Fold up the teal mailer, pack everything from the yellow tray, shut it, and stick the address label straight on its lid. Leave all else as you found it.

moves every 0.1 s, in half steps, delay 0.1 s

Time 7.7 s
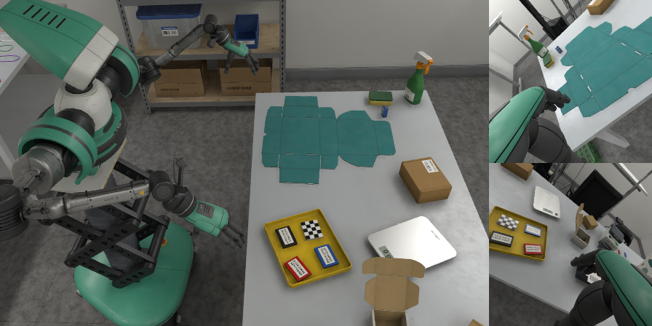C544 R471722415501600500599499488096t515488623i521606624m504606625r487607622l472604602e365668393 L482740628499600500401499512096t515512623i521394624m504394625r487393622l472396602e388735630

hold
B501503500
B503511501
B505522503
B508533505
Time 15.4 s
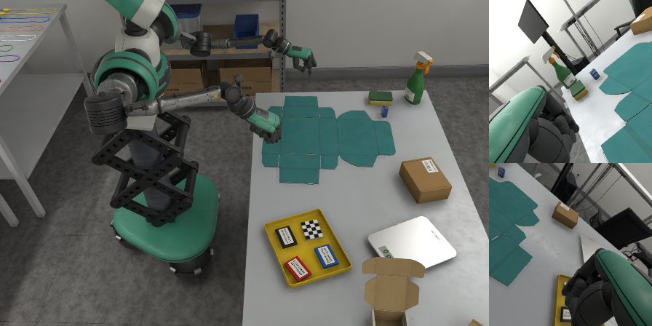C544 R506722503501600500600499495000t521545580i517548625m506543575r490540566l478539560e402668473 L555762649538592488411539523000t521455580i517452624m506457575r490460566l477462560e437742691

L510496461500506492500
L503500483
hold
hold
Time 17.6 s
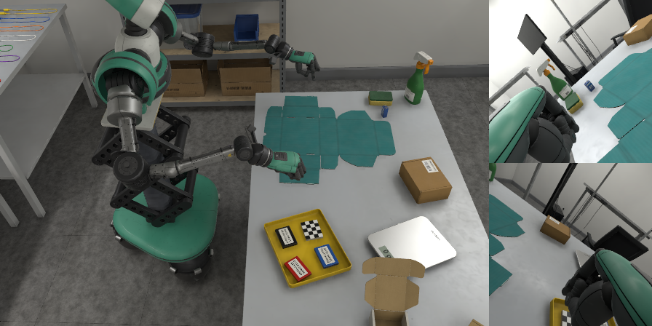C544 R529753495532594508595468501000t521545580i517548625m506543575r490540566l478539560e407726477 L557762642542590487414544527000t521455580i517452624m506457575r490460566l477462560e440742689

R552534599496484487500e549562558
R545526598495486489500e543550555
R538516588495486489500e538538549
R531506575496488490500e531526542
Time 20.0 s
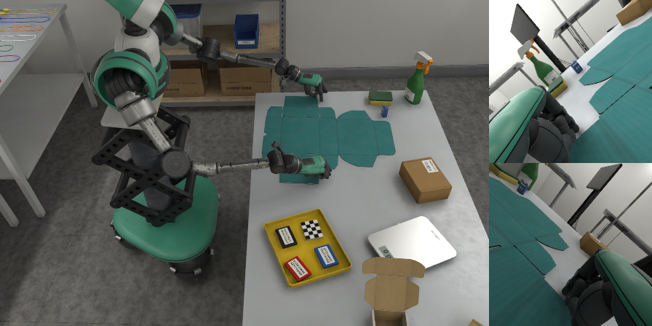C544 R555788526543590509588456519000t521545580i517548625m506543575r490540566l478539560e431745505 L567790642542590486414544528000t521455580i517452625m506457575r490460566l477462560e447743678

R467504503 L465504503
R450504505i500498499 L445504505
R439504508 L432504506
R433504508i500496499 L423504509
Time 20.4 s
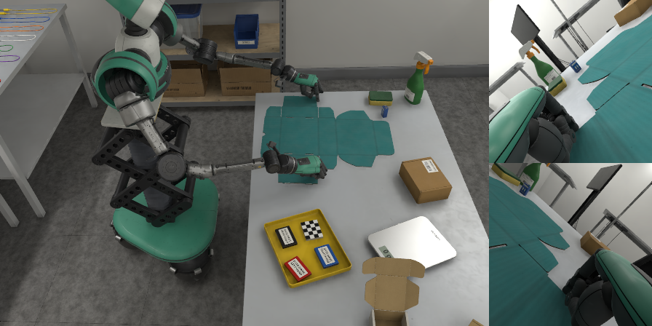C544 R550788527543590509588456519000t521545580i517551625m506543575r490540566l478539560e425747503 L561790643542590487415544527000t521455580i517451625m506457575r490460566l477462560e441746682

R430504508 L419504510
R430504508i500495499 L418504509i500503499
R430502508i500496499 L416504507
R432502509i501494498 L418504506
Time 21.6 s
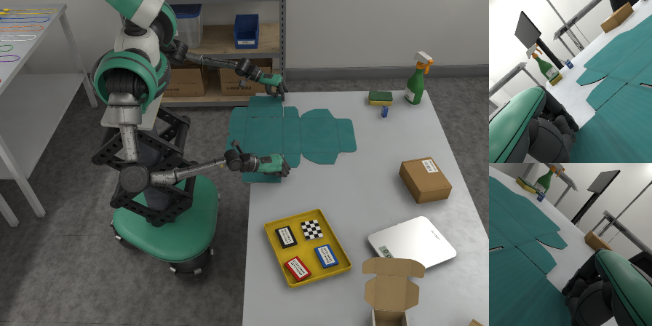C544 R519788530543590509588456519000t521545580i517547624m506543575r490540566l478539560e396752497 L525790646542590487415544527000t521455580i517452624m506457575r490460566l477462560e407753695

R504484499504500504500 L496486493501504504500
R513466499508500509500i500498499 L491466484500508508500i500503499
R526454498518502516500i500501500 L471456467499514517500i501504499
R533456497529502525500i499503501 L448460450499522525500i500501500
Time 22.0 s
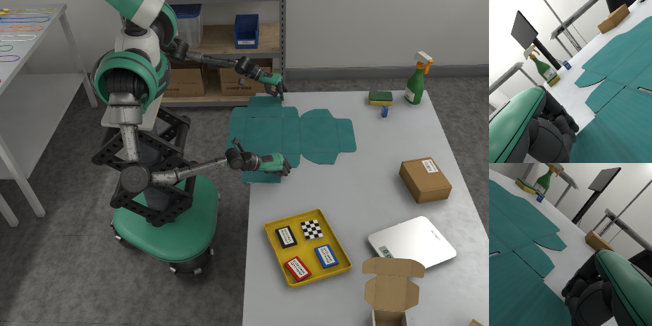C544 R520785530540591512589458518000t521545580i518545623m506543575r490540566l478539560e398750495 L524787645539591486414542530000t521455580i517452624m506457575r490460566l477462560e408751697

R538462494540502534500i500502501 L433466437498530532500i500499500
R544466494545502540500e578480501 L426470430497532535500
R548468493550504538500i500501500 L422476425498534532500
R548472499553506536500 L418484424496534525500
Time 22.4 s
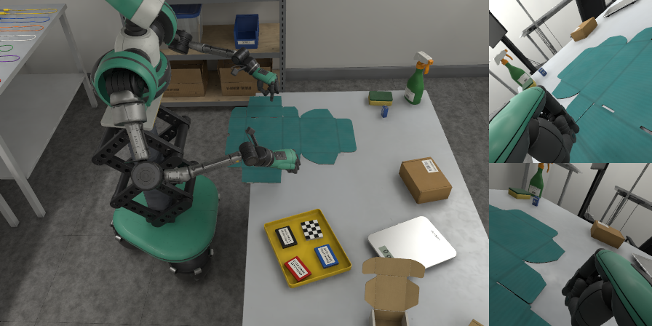C544 R527777530520592535597476508000t521545580i517547624m506543575r490540566l478539560e412745492 L511780633517596480414525545000t521455580i517453624m506457575r490460566l477462560e413744703

R547476497554512526500i500501500 L416494422494534517500
R547480497556518513500 L415502421493532510500
R548486496557524502500 L415508421491532505500
R548490496558528495500i499502501 L413510422490532504500
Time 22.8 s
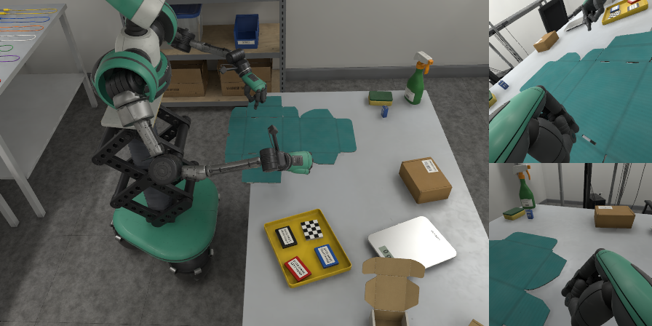C544 R536771531508574566600493496000t521544580i518546624m506543575r490540566l478539560e424745499 L493778617500597475424516563000t521455580i517453624m506457575r490460566l477462560e415743703

R550492497557532491500 L413512422489532502500
R545496499554532490500 L420510427490528501500
R530498500536520494500 L449506452494518500500
hold
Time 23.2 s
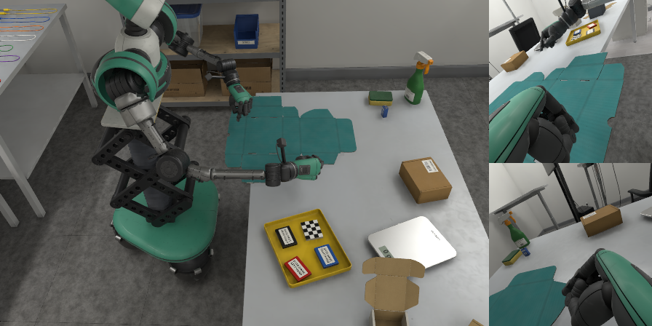C544 R547768531526542587596495473000t521544580i517548624m506543575r490540566l478539560e428750508 L476780601493595469439520577000t521455580i517453624m506457575r490460566l477462560e413747701

hold
L501500501499500501500
hold
hold
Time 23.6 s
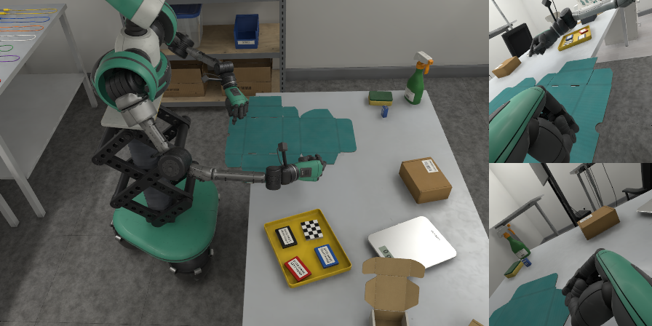C544 R549768531529536589595496470000t521544580i517548625m506543575r490540566l478539560e428750510 L473780599492595469442521578000t521455580i517453624m506457575r490460566l477462560e413747700

L499514490
R500502500 L498530480
R503514503 L497538476
R505530506 L499534479
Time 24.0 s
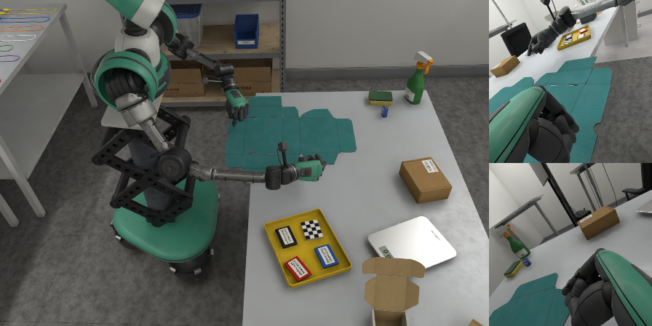C544 R549768531529536588595496470000t521544580i517548625m506543575r490540566l478539560e428751510 L473783597491594468442521578000t521455580i517453624m506457575r490460566l477462560e413749698

R507540507500502500500 L499532484
R507542507 L500528489
R507540504 L500526494i499497501
R507538504 L500524497
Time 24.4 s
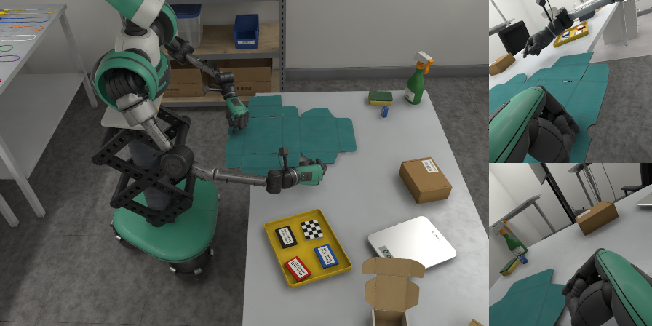C544 R550775532530536588595496469000t521544580i517548625m506543575r490540566l478539560e430751514 L473790593491594468441521578000t521455580i518453624m506457575r490460566l477462560e413752695

R506524503 L500524500
L500522500i499497501
R500498500 L500514500
hold
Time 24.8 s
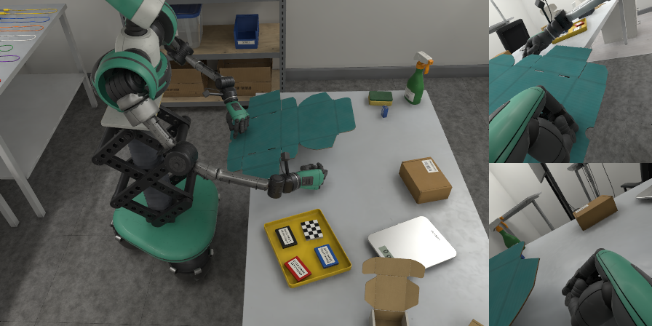C544 R551781533530536588595496469000t521544580i517548625m506543575r490540566l478539560e433750516 L473795593491594468441521578000t521455580i517451625m506457575r490460566l477462560e412752694

hold
R500500500 Li500499500
R500500503
R502500520
R503500541 Li501504499
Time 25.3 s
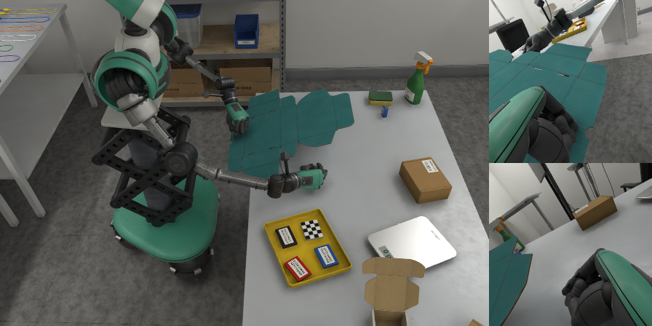C544 R551781533530536588595496469000t521544580i517548625m506543575r490540566l478539560e433750516 L473795593491594468441521578000t521455580i517450625m506457575r490460566l477462560e412752694

R502500552 Li501505498
R502498552
R501496548 Li500501500
R502492540
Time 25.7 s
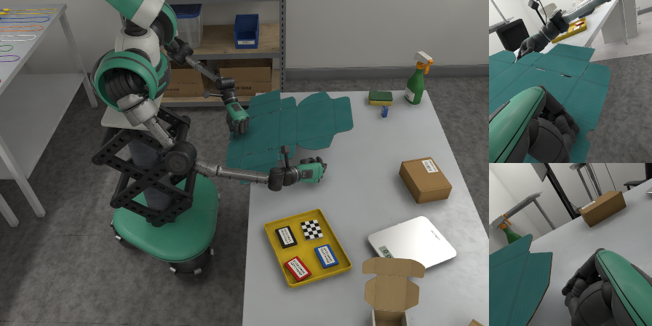C544 R552781542530536588595496469000t521544580i517548625m506543575r490540566l478539560e432752519 L473795593491594468441521578000t521455580i518455623m506457575r490460566l477462560e412752694

R499486528 Li500501500
R497482520 Li500503498
R497486508
hold
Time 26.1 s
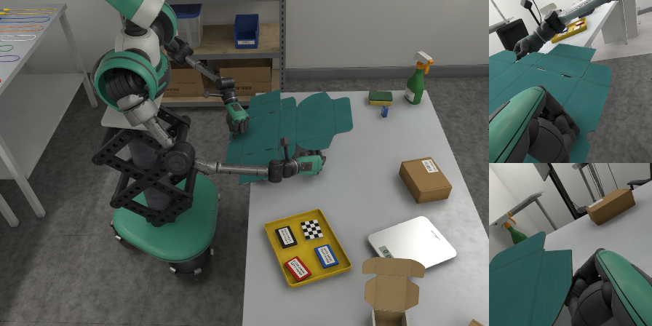C544 R552778548530536588595496469000t521544580i517548625m506543575r490540566l478539560e430754520 L473795593491594468441521578000t521455580i518457623m506457575r490460566l477462560e412752694

Li499496502
R500498500 Li499494503
L501494499
L504476499497500497500i499496502
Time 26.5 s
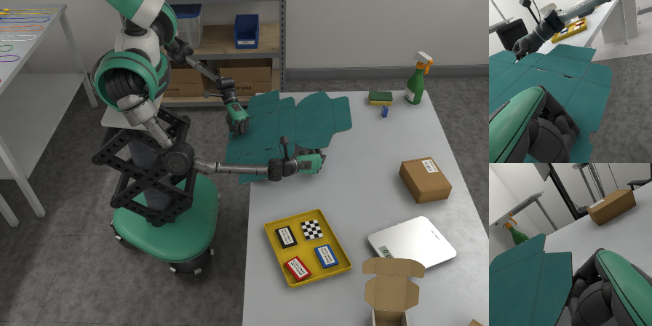C544 R551777549530536588595496469000t521544580i517548625m506543575r490540566l478539560e430754520 L473795593491594468441521578000t521455580i518456623m506457575r490460566l477462560e412752694

L511454498492500494500
L524448497489498491500
L538454494489496491500
L555464492488494490500
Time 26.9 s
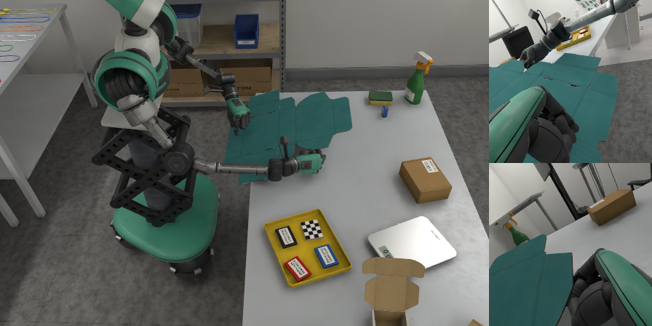C544 R551777549530536588595496469000t521544580i517548625m506543575r490540566l478539560e430754520 L476788592495593464442526577000t521455580i517452625m506457575r490460566l477462560e413751695

L568472491486494488500
L575480493485494487500
L574486491483492488500
Rt500499501 L562496494488494490500
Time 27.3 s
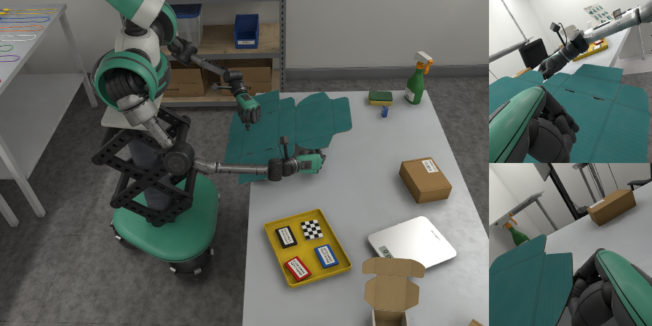C544 R551777549530536588595496469000t521544580i517548625m506543575r490540566l478539560e430754520 L489782590503590456441538572000t521455580i517452625m506457575r490460566l477462560e418752692

L547504494490494493500
L530514497495496494500
L517524498496498496500
L507530499
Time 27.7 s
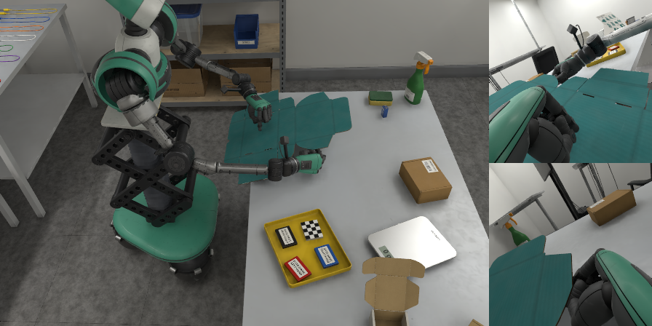C544 R551777549530536588595496469000t521544581i517548625m506543575r490540566l478539560e430754520 L500782589510586450441546566000t521455580i517452625m506457575r490460566l477462560e422753688

L503530500
Rt500501499 L499528501
L497530500
L497532500
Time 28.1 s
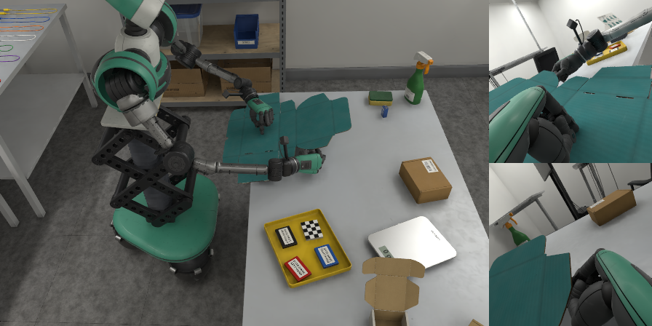C544 R551777549530536588595496469000t521543581i517548625m506543575r490540566l478539560e430754520 L501787589512585448442548566000t521455580i517451625m506457575r490460566l477462560e422754687

L497532500i500502499
hold
hold
L496526498i500501500
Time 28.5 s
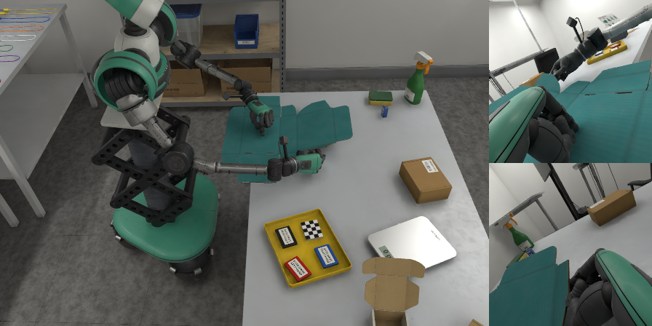C544 R551777549530536588595496469000t521544580i517549625m506543575r490540566l478539560e430754520 L501789589513584448442549565000t521455580i517450625m506457575r490460566l477462560e422754687

Li500500501
Ri500499500 Li500501500
Li501504499
R503500500501498504500i500498499 Li501505498
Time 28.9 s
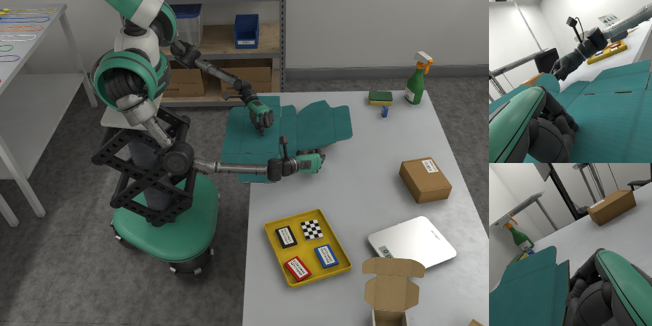C544 R551777549530536588595496469000t521544580i517549625m506543575r490540566l478539560e430754520 L501789589513584448442549565000t521455580i517450625m506457575r490460566l477462560e422754687

R501504499506498524500t501500500
R499506499513498546500i500499500 L496524498i501505498
R493498498515498549500i500501500 Li500503499
R486486500517498536500 Li501506498
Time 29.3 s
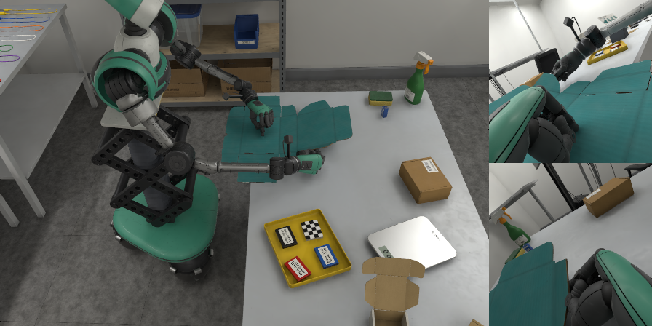C544 R551778549523536590595512471000t521544580i517547624m506543575r490540566l478539560e432752517 L501789589513584448442549565000t521455580i517450625m506457575r490460566l477462560e422754687

R474470502519498518500e482500475 Li500503499
R464460506520498503500t499500500 Li501505498
R456458508521494494500 Li501506498
R450460508522488488500i501495499 Li501507498
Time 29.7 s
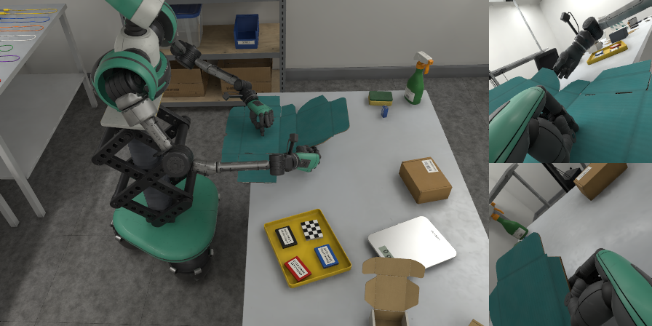C544 R545772549517527595592530475000t522544580i517553626m506543575r490540566l478539560e430751513 L501789589513584448442549565000t521455580i517451625m506457575r490460566l477462560e422754687

R447466511520482484500i501494498 L494524500500500500500i501506498
R444472514518478481500 L494524500496500498500i501507498
R443482518515470478500 L493524501494502497500
R441488519511462476500i501494498 L493522501493502496500
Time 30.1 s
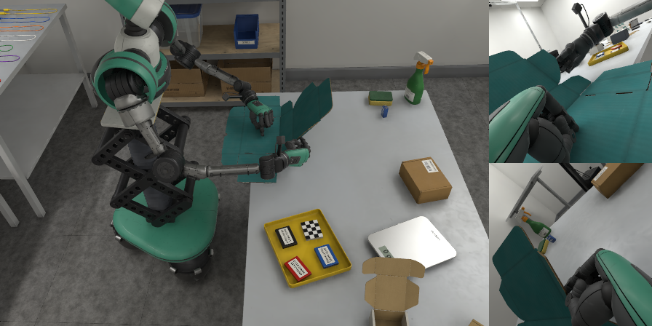C544 R534764551509513599597523488000t521544580i517551625m506543575r490540566l478539560e422755512 L501789589515583446443552564000t521455580i517452625m506457575r490460566l477462560e421754688

R443498521505458476500i501493498 L493520501495502494500i500505498
R445504524501456477500 L494520500495502494500i501506498
R452510525494456481500i501494498 L494518500495500494500i501506498
R458514525489458485500i500498499 L493518501493500496500
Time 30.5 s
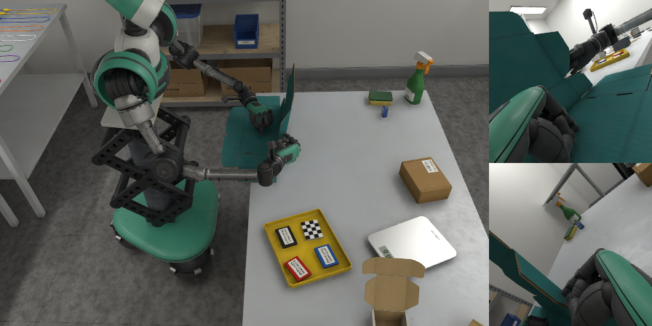C544 R522763555484510598599507516000t521544580i518545623m506543575r490540566l478539560e422755514 L501789589518579441446558561000t521456580i517452624m506457575r490460566l477462560e419755688

R464514523485462490500
R470514520483468491500i500499499 L496516498500502500500
R480510513488478493500
R488506508493488496500 L496516498i501507497
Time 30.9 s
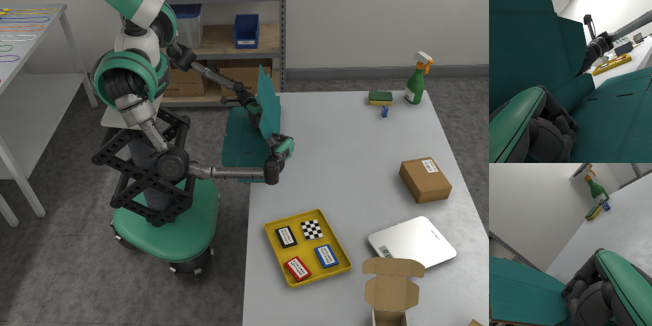C544 R513765559460521589591501541000t521543580i518543623m506543575r490540566l478539560e427753513 L501789589521576438448562558000t521455580i517451625m506457575r490460566l477462560e416756686

R496504504i500501500
R503500500501502501500i500502501
R527494488508524509500i499503501 Li501507498
R550486475515546516500 Li501509497
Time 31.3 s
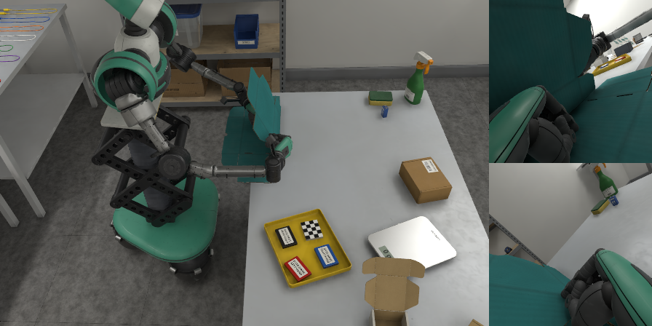C544 R511766560456524587589500545000t521543581i518543623m506543575r490540566l478539560e428752513 L501789589521576438448563558000t521455580i517450625m506457575r490460566l477462560e416756686

R565486467515558522500i499503501
R572490466511560523500i499503501
R579500470502558526500
R582512473493554528500 L496512498504502504500i501509497
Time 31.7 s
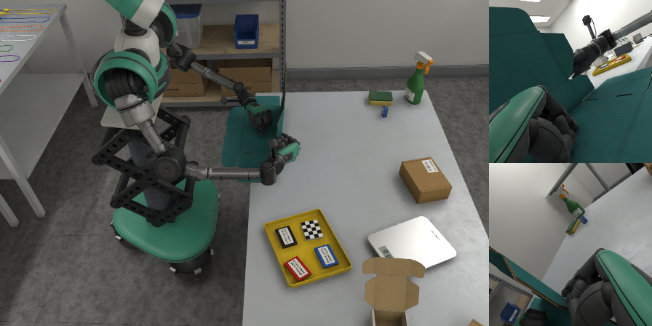C544 R524763555486512598599510513000t521544580i518546624m506543575r490540566l478539560e423755513 L501789589521576438448562558000t521455580i517451625m506457575r490460566l477462560e416756686

R576522476486542524500t501500500 L496492496518512508500
R566528477485530519500 L499468493534522512500
R558532471482520516500 L503446494539518521500i501507497e573460514
R544530456484512512500 L504432496537494534500i500499500e553480489
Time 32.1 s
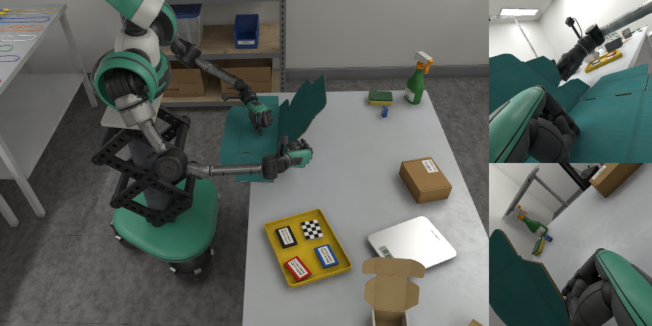C544 R540768550512519597595526483000t521544580i517547624m506543575r490540566l478539560e426753513 L500787588513583445451553569000t521456580i518458623m506457575r490460566l477462560e424751690

R529522440484504507500 L503436497530476538500i499497501e539492477
R509508431486492502500 L504458499518478525500i499496502
R494490432483480499500
R482474443479466495500 Li499497501
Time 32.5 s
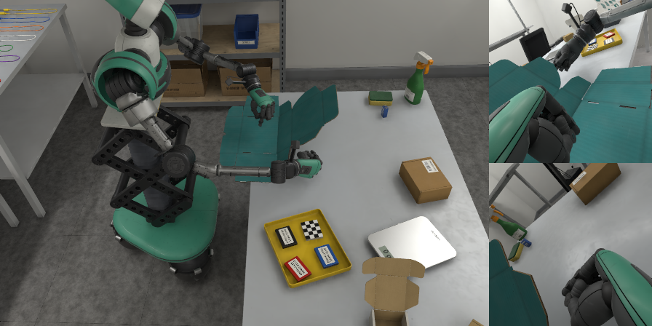C544 R546773539513529595593530478000t521544580i517547624m506543575r490540566l478539560e433748510 L501776588498593464436527572000t521456580i518456623m506457575r490460566l477462560e433749687

R472462458473454492500
R466454469469446488500
R460454477469444485500
R454454489469444482500
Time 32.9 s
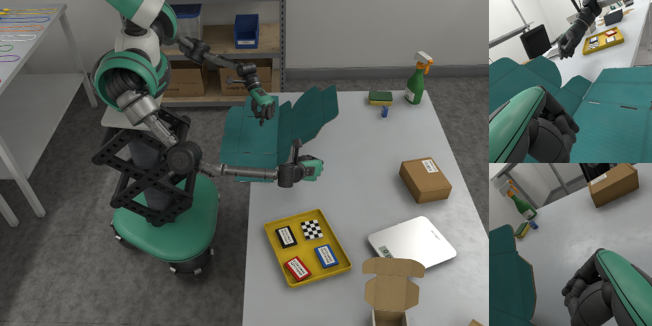C544 R540767529489546588597522501000t521544580i517547624m506543575r490540566l478539560e440738505 L501776588497593464436526572000t521456580i517453624m506457575r490460566l477462560e433749687

R449456495468444481500
R448456500467446476500 L499498501
R452462501472452479500
R469478502483470488500
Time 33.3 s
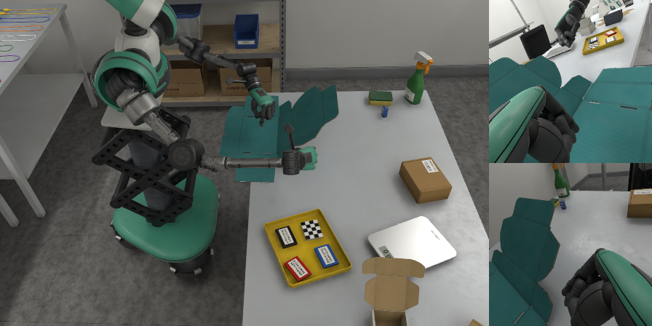C544 R529758527467567566593513534000t521544580i517547624m506543575r490540566l478539560e441732501 L501776588497593464436526572000t521456580i517453624m506457575r490460566l477462560e433749687

hold
hold
hold
hold
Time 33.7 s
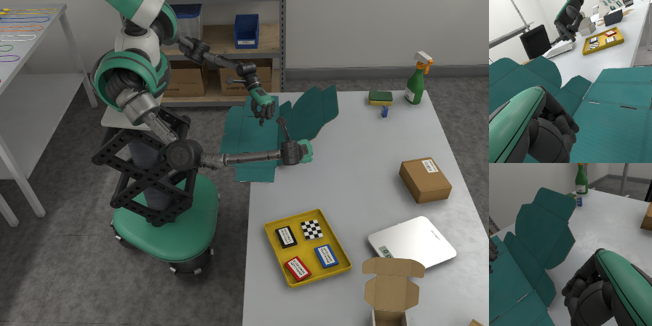C544 R525756527463574556589511545000t521544580i517547624m506543575r490540566l478539560e441731499 L501776589497593464436526572000t521456580i517453624m506457575r490460566l477462560e433748687

hold
R500498503
hold
hold
hold
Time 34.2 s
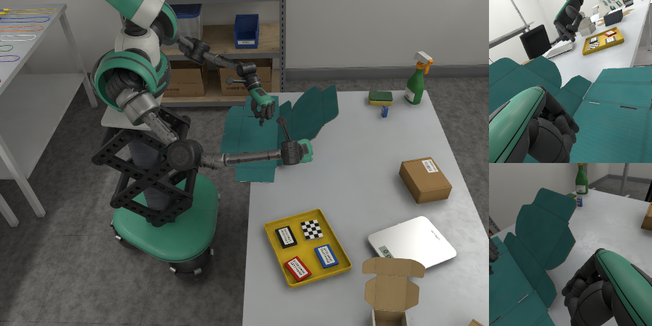C544 R525756527462574556589511545000t521544580i517547624m506543575r490540566l478539560e441731499 L501776588497593464436526572000t521456580i517453624m506457575r490460566l477462560e433748687

Lt500500501i500499501
Lt499501511i498488503
Lt497511532i497468505
Lt495536542i497454501l501500500
Lt495553531i499456498
Lt497546513l501499500
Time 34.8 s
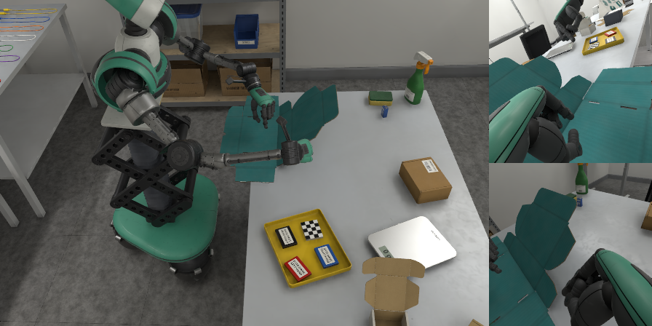C544 R525756527462574556589511545000t521544580i517547624m506543575r490540566l478539560e441731499 L501776588497593464436526572022t517475618i514418629m506457575r490460566l478462560e433748687

Lt499525501i501482496
Lt500509498
Lt500503499
hold
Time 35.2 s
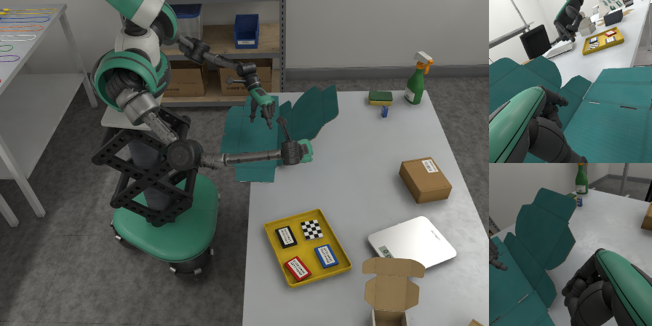C544 R525756527462574556589511545000t521544580i517547624m506543575r490540566l478539560e441731499 L501776588497593464436526572069t515511624i515396624m506457575r490460566l478461560e433748687

Rt499501506i499508502
Rt498494527i498526505
Rt495471542i496546502
Rt495447535i499547499l501500500
Ri500537495
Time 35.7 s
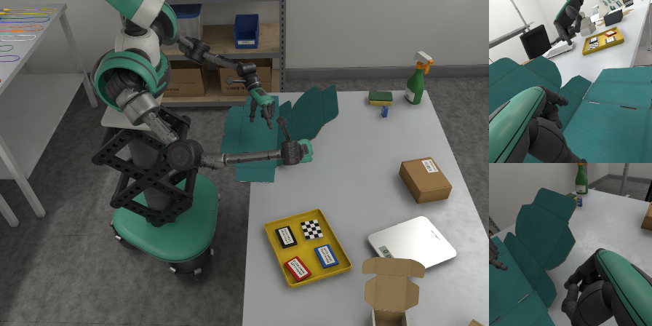C544 R525756527462574556589511545003t519539606i515569629m506543575r490540566l478539560e441731499 L501776588497593464436526572071t515512623i515396624m506457575r490460566l478461560e433748687

Rt498469502
Rt499488499i500511497
Rt499494499
hold
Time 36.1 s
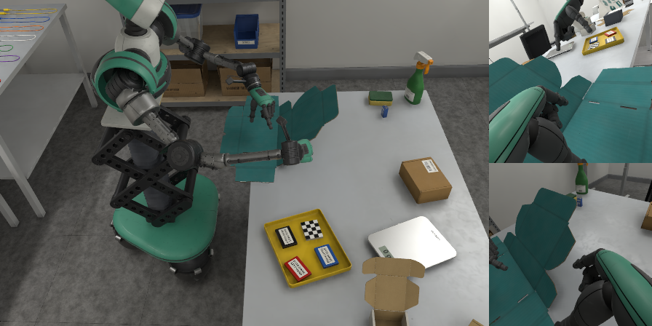C544 R525756527462574556589511545069t515490623i515605624m506543575r490540566l478539560e441731499 L501776588497593464436526572071t515512623i515396624m506457575r490460566l478461560e433748687

R501504499497498500500 L504504499507510493500t500490501i500505501
R503514500493496498500 L513512499518530481500i500511501
R504522499492492497500 L518516499526544473500i500511501
R506524500492492497500 L523520501529550470500t500494500
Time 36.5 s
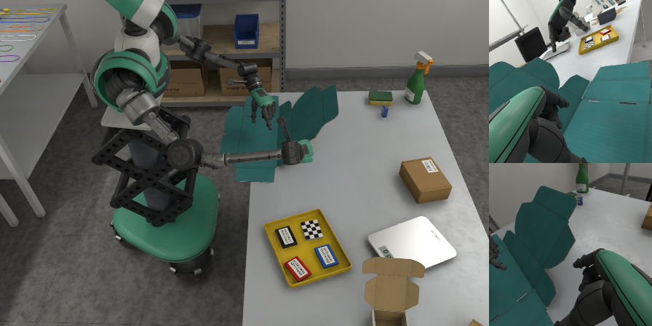C544 R526757527462575554588511546072t515487623i515605624m506543575r490540566l479539560e442731500 L502777588500595469444525579060t516505624i515402626m506457575r490460566l478461560e435747686

R507524499492492497500 L521520499529550470500t500487501i500505501m500500499r500500499l501500499
R506524500492492497500 L520520501529550470500t500497500i500499499r500501500
R504524502492492497500 L520520501529548470500t500491501i500507500r500500499
R506522500490492498500 L521520502526544473500t500485500i500515500m500500497r500500497l500500497
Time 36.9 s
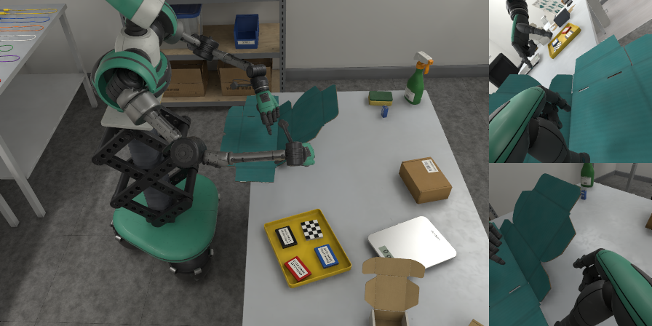C544 R527763526461579547585512551072t515487623i515605624m506543575r490540566l479539560e444730502 L507781589513598487480515597046t515495625i515410627m506457574r490460565l479461559e444742683

R506524500490492498500 L523518501521534478500t499503500i499498500m500500501r500500501l500500501
R506524500492492497500 L524518499515522486500m500500501l500500501
R506524500492492497500 L526514498507512493500i500489499r500500502
R506522500492492497500 L527512499
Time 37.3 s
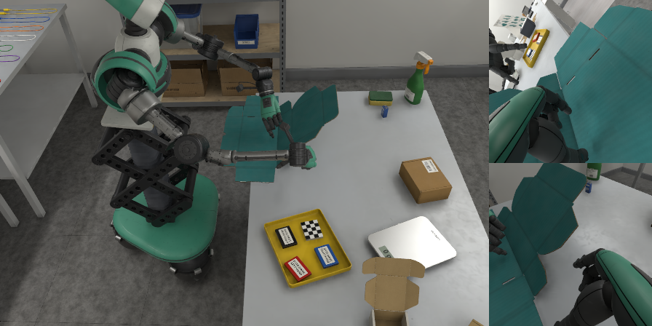C544 R528768526459582540583514554072t515487623i515605624m506543575r490540566l479539560e446729504 L512785590526596497506501600044t515493625i515412626m506457574r490460566l479461559e450740679

R503518500492494497500 L527508499
L527504499500498500500
L525500501500496500500
L524500502500496500500t500497500i500503500
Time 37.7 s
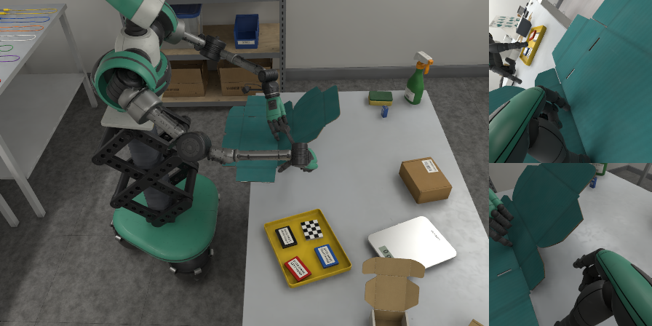C544 R529771526459585534581516557072t515487623i515605624m506543575r490540566l479539560e448728505 L518787589527596498508500600051t515498625i515408626m506457574r490460566l479461560e452739675

R500500500 L507494507500496500500t501486500i501514500m500500498r500500498l500500498
L477484513500496500500t502471498i502529498m500500497r500500497
L454478527500494503500t503457491i503542491r500500497l501500497
L448482544498492507500t503461488i504537488m500500497r500500497
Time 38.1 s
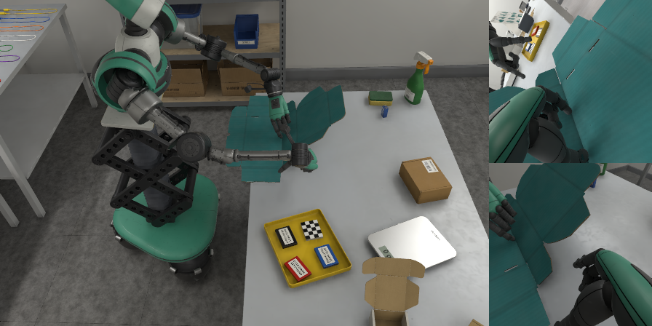C544 R529772526459585534581516557072t515487623i515605624m506543575r490540566l479539560e448728505 L519786591527596499505500600031t515485625i516422626m506456572r490460564l479461558e452739676

L460492543498492507500t499515502i498484502m500500502r500500502l500500502
L479498525r500500502l500500502
Lt498527505m500500504r500499503
Lr500500502l500500501
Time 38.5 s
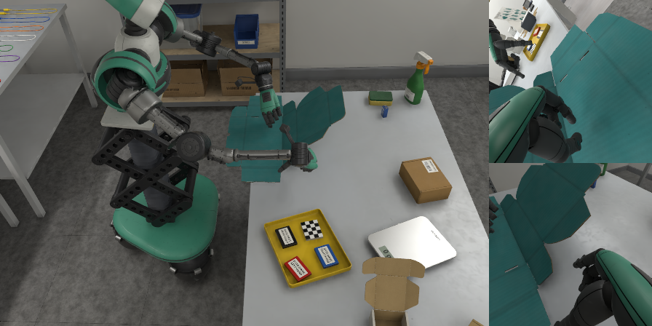C544 R529771526459585534581516557072t515487623i515605624m506543575r490540566l479539560e448728505 L511784598524597499500501600017t516475624i517429625m506457573r490460564l479461558e447739685

hold
L494506505500498500500i500499500
R500500500 L482524525498494504500
L475540537498492507500
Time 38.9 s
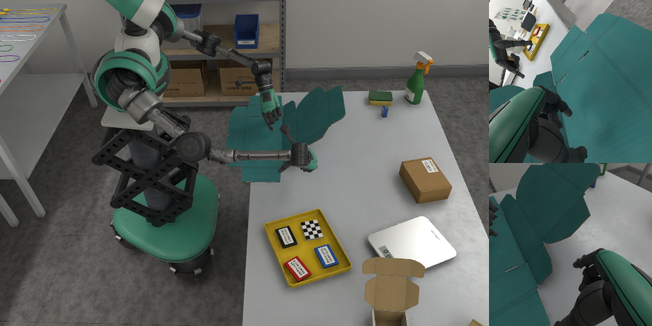C544 R529771526459585534581516557072t515487623i515605624m506543575r490540566l479539560e448728505 L510784598524597499500501600034t515487624i515420625m506457575r490460566l479461559e446739685

L481542526
L491538511
L497538506t504504501
Lt506504501
